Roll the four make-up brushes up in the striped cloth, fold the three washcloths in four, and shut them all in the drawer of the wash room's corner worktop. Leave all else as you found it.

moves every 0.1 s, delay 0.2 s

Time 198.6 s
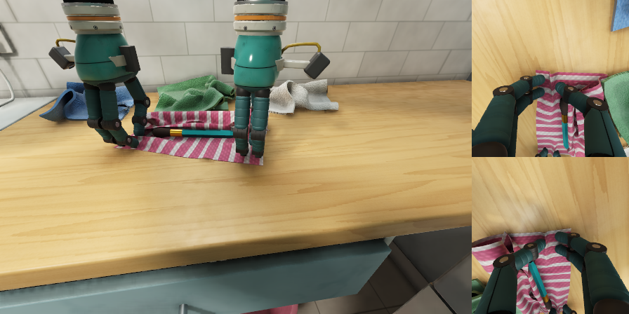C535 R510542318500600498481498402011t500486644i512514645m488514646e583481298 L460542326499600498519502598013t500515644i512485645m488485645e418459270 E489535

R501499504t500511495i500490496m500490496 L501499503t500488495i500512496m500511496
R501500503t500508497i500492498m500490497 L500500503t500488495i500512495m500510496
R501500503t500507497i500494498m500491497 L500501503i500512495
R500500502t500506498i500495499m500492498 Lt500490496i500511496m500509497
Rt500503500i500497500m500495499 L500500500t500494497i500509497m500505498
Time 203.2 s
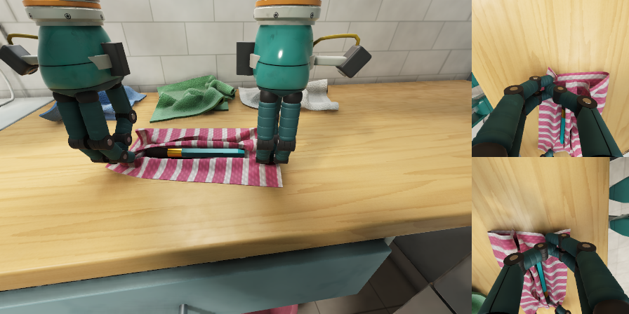C535 R516539305500600497494497400000t500501641i512500643m488501644e590480296 L465540306499600497506503600000t500500641i512496646m488498644e411452266 E489535

R505500489500496500500 L506500481500496500500
R505500489500496499500 L506500481499496500500
R506500488500496499500 L506500482499496500500
R505500489500496500500 L506500482500496500500
R504500490500496500500 L505500484500496500500
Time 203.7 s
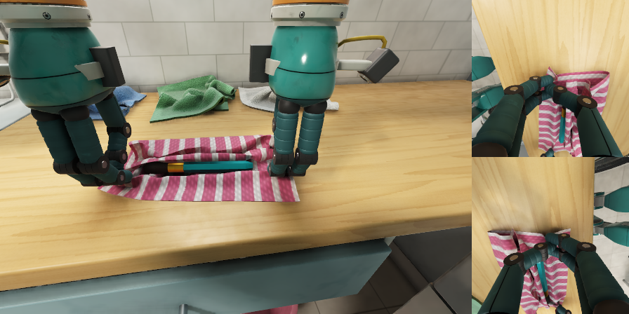C535 R519539299500600498502498400000t500501641i512500643m488501644e594480295 L468540295500600497498503600000t500500641i512496646m488498644e409450264 E489535

R504500492500497500500 L504500487500497500500
R503500495499498500500 L503500491500498500500
R501500497 L502500494
R500500498500499500500
hold
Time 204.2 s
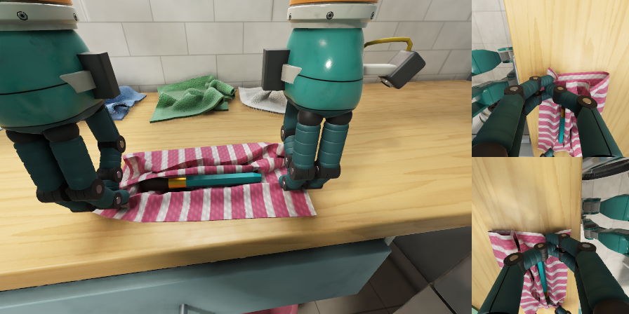C535 R521539294500600497508497400000t500501641i512500643m488501644e596480294 L471540288500600498492502600000t500500641i512496646m488498644e408449263 E489535

hold
hold
hold
R500502500t500512493i500490495m500489494 L500502500t500487492i500514492m500511494
R500503500t500498500i500503500m500501499 L500503500t500501499i500501497m500499499
R500503500t500481504i500517503m500516502 L500503500t500518503i500486500m500484502
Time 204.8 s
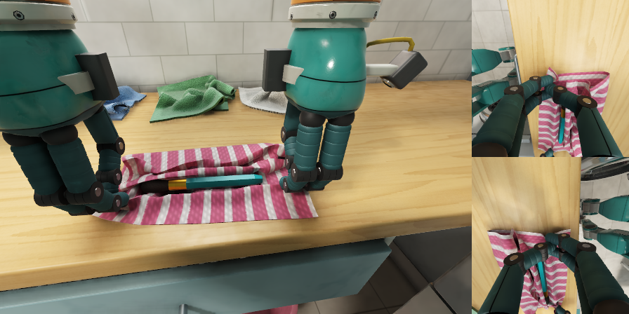C535 R521539293500600497509497400000t500501641i512500643m488501644e596480294 L471540287500600497492503600000t500500641i512496646m488498644e408449263 E489535

R500503500t500478504i500521503m500518502 L500502500t500522504i500481501m500482502
Rt500478504m500518502 Lt500523504i500481502m500482502
Lt500512502i500490501m500490501
R500499500i500504500 L500499500t500505501
R500498500 L500498500e502495500
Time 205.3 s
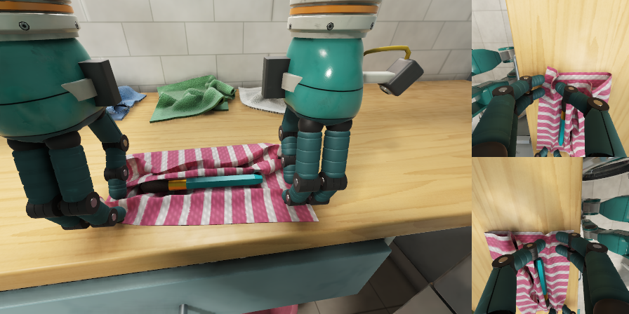C535 R521541293500600497509497400020t500481645i512519647m488518646e596481294 L471541287500600497492503600021t500519645i512481646m488482646e408450263 E489535

R500496501 L500497500
R500495500 L500497500
R500491500 L500494500
R500487501 L500490500
R500486505 L500488501
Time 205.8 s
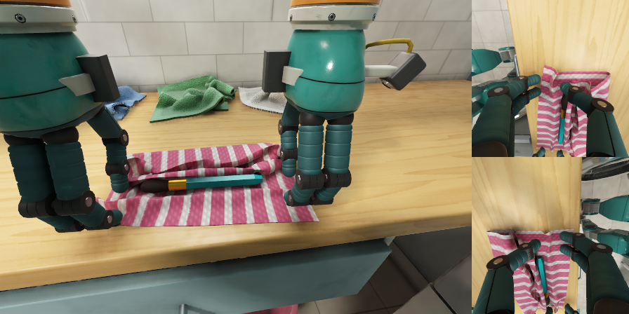C535 R521539293500600497509497400029t500476645i512523647m488523646e596480294 L471540287500600497492503600030t500524646i512477647m488477646e409448263 E489535

R499487510 L500487503
R499489517 L500487507
R499491521 L499488512
R499492522 L499490514
R498493520 L499491513
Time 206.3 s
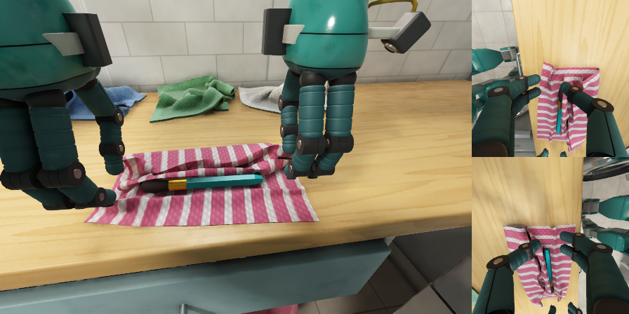C535 R521532298500600497509497400029t500476645i512523647m488523646e596476295 L471533289500600497492503600030t500524646i512477647m488477646e408445262 E489535

R498495514 L499493509
R499497508 L499496505
R500498504 L500499502
hold
hold
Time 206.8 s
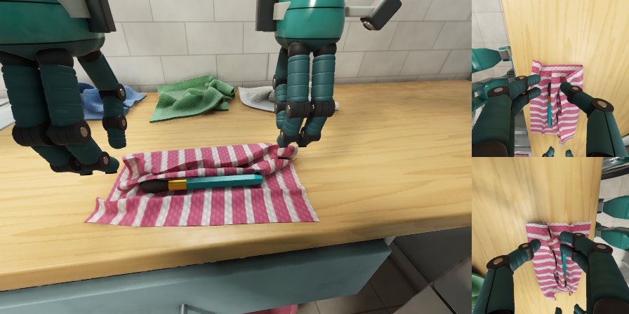C535 R520529307500600497509497400029t500476645i512523647m488523646e594474296 L470529294500600497492503600030t500524646i512477647m488477646e409444262 E489535

L500500500
Rt500503500i500495500m500496500 Lt500495500i500504500m500504500
R500501499500499500500t500504500 Li500505500m500505500
R500502499500498500500i500495500m500496500 L500501500t500494500
R499503498501494500500t500504500m500496500 L499504500t500496500i500505500m500504500
R499503497501490501500t500505499i500495499m500496499 L499506500501500500500t500493498i500505499m500505499
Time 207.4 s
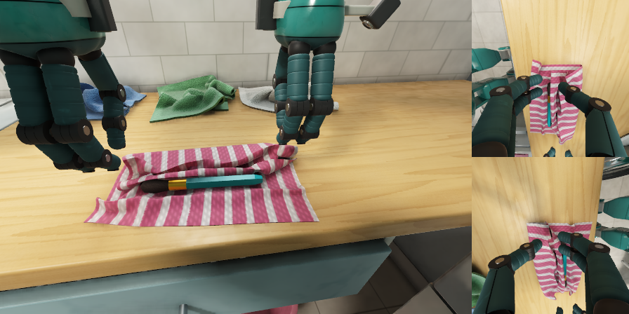C535 R520529307500600498510497401023t500479645i512519647m488520646e594474296 L470529294500600497492503600023t500520646i512480647m488481646e409444262 E489535

R498504496501487501500t500502500i500499500m500498500 L499508501502500500500t500499500i500502500m500502500
R498505495501485500500t500506498i500494498m500495498 L500510501502500500500
R498506494501484500500t500499501i500501500m500500501 L500511501
R498505495502484501500m500501501 L499511501501500500500
R498506495502484501500e500499500 L499510501
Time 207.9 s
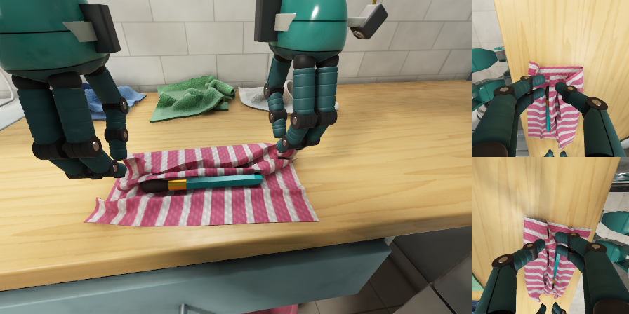C535 R519531305500600499532499405012t500485644i512514646m488515645e594475296 L470533295500600500492500600015t500516645i512484646m488484646e409445263 E489535

R498506495501485500500 L499508500
R498507497501489500500 L499507500
R499508498501493500500 L500507501
R500510499500496500500 L500506501
R500509500 L500504501
